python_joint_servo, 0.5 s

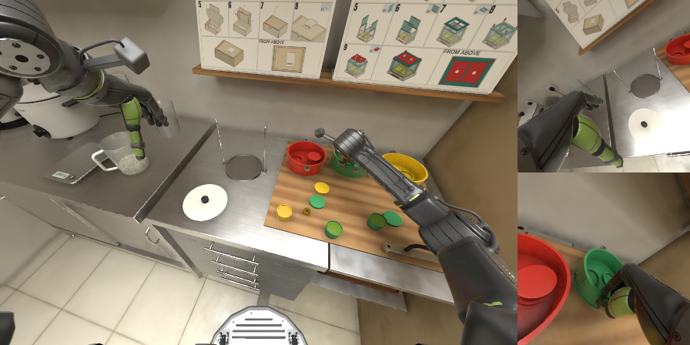R joints 54 37 -49 86 16 -92 74, 612 -333 60, 9 -10 -99, 70 -70 13, 0, tips 15 36 125, 17 52 126, 6 43 74, -10 40 66, -22 39 59. L joints 96 57 -57 121 79 -103 58, 433 228 317, 0 0 -100, -100 0 0, 96, tips 15 12 123, 21 -106 124, 4 -106 125, -13 -107 122, -28 -104 102. Torso joints 441. Base. Head 0 46. Camera 108 -3 542, 69 0 -72, 0 -100 0
right.servo_j([0.942, 0.653, -0.860, 1.501, 0.279, -1.611, 1.293])
right.gripper.move(0.000)
right.move_thumb(0.015, 0.036, 0.125)
right.move_index(0.017, 0.052, 0.126)
right.move_middle(0.006, 0.043, 0.074)
right.move_ring(-0.010, 0.040, 0.066)
right.move_little(-0.022, 0.039, 0.059)
left.servo_j([1.677, 0.995, -0.997, 2.107, 1.372, -1.801, 1.006])
left.gripper.move(0.096)
left.move_thumb(0.015, 0.012, 0.123)
left.move_index(0.021, -0.106, 0.124)
left.move_middle(0.004, -0.106, 0.125)
left.move_ring(-0.013, -0.107, 0.122)
left.move_little(-0.028, -0.104, 0.102)
torso.move(0.441)
base.move(0.000, 0.000, 0.000)
head.move(0.000, 0.800)

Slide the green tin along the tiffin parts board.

right.servo_j([0.926, 0.665, -0.856, 1.543, 0.278, -1.632, 1.306])
right.move_thumb(0.017, 0.050, 0.120)
right.move_index(0.019, 0.040, 0.121)
right.move_middle(0.006, 0.043, 0.069)
right.move_ring(-0.010, 0.040, 0.061)
right.move_little(-0.021, 0.040, 0.055)
